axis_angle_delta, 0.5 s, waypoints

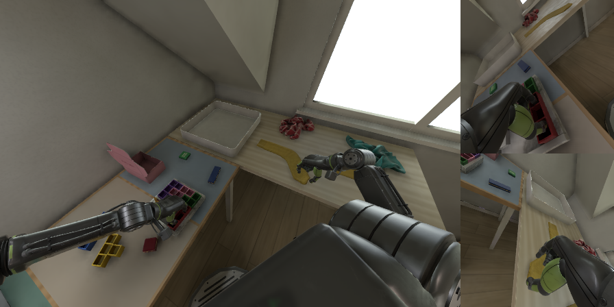R 282 -523 866, 0 -1 -100, 99 12 0, 29, tips 14 16 124, 15 77 125, 7 43 74, -10 40 66, -22 39 60. L 409 18 797, -1 0 -100, -50 87 1, 20, tips 15 -22 124, 15 -69 125, 7 -45 62, -10 -42 56, -22 -41 51. Base. Camera 92 -41 1421, 61 -33 -72, -48 -88 0

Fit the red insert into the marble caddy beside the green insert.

right position: 0.0 0.0 0.0; gripper: 2.9; thumb: 0.0 0.0 0.0; index: 0.0 0.0 0.0; middle: 0.0 0.0 0.0; ring: 0.0 0.0 0.0; little: 0.0 0.0 0.0
left position: -0.1 0.0 -0.7; gripper: 1.9; thumb: 0.0 0.1 0.0; index: 0.0 -0.1 0.0; middle: 0.0 0.1 0.1; ring: 0.0 0.1 0.0; little: 0.0 0.0 0.0
base: 0.0 0.0 0.0
